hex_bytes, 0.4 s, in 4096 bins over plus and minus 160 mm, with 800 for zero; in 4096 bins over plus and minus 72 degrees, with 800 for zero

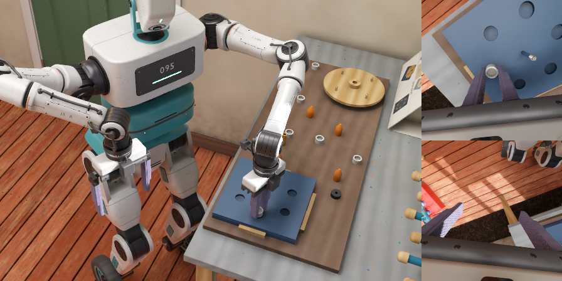R -187 1132 982, 0 100 0, 79 0 61, 128. L 184 1248 1050, 0 100 0, 70 0 72, 27. Base. Camera 1312, 3 68 73, 100 -4 0

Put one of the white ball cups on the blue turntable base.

8008008008008008000007FF7FF86B800800800DCC800800800
